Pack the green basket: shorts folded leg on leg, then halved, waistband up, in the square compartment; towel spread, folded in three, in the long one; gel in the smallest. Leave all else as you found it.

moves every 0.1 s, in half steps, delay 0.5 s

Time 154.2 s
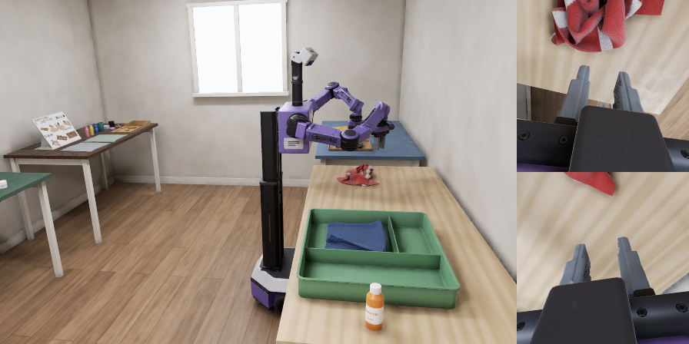C517 R665649820501600504582497558034e610622760 L645653879500600500400500509030e623581958

R502562514502456496500 L458554478500496500500
R501566516503456494500e482562522 L460554477500494500500
R501570516504456496500e478564523 L460556477500494500500
R501574513504458496500e475564523 L461558476
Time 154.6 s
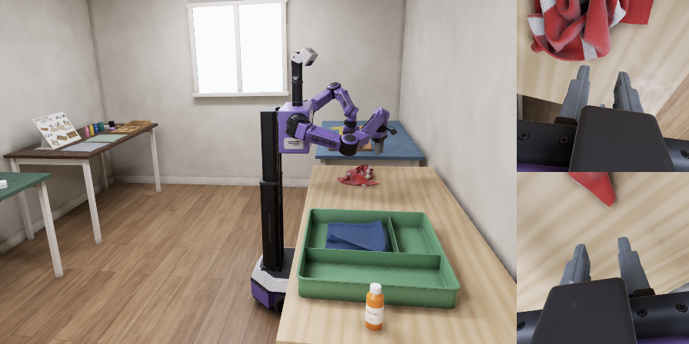C517 R665658823501600506562495579034e609628762 L636662875500600500400500505030e626582955

R501576513504458496500e475560523 L464558473500496500500
R501576513505460493500 L467558473500496500500
R502566511505464493500 L473550476
R501552510503472494500 L478540482499496501500
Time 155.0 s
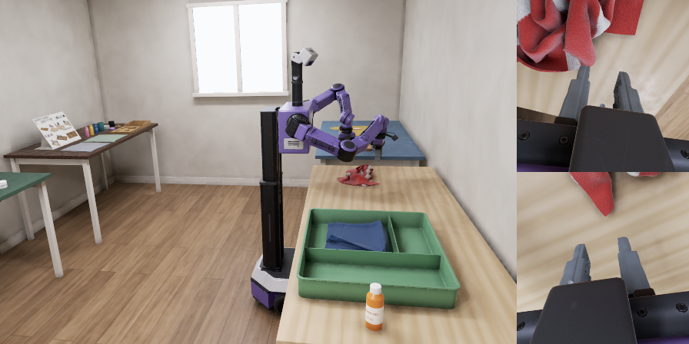C517 R666668826501600507540493591034e608637765 L629670872500600500400500502030e630584949

R501530504500482497500 L486524488
R500514503
L499502499499500499500
hold
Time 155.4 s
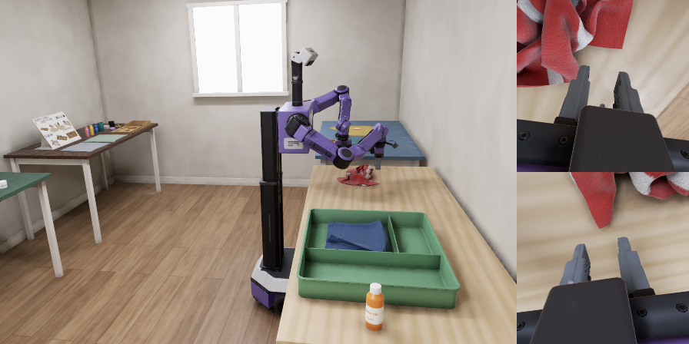C517 R666679828501599510519490598034e604647769 L623679868500600501400500500030e635586940

hold
hold
R500508500501498501497 L500510500
R500518500e493512507 L500520500e506518497
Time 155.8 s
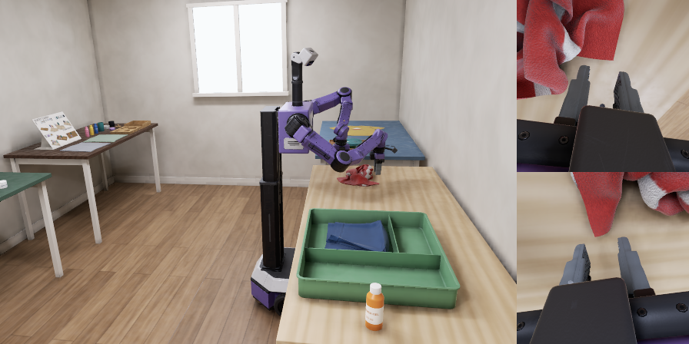C517 R666688829502599512503488599034e602651770 L620685865500600500400500498030e638589935

R500532500501494501500e488518508 L500536500e509528492
R500540500500494500500e487520509 L501546501e512534489
R500544500500492500500e488518508 L501554501500498500500e513534485
R500548500501492501500e488518508 L501556499e512536484
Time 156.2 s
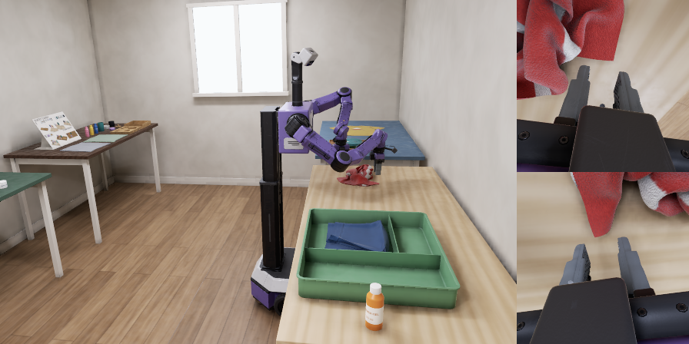C517 R666688829502599512503488599034e602651770 L620685865500600500400500498030e638589936

R497548500501490501500e490516509 L501556499e512538484
R499546499501492501500e491516508 L501554499e511538485
R499540499500492500500 L501546499
R500532500500494500500 L500536500
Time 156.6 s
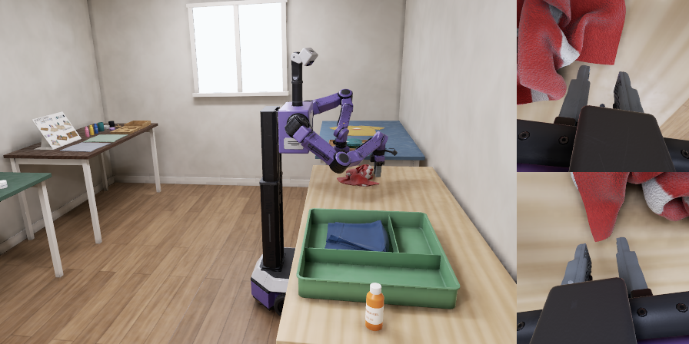C517 R666692829501599512501488599031e600653772 L620690865500600500400500498030e639592934

L500522500500498500500
hold
R500502500
hold
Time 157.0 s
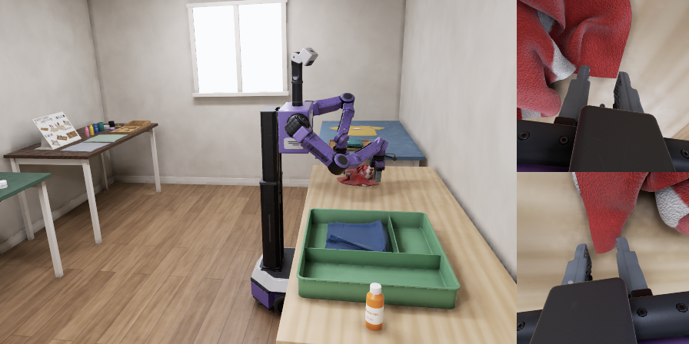C517 R666699829500599513496487599031e599656773 L620698865500600500400500497030e641598932

hold
hold
hold
R499502501 L500502500
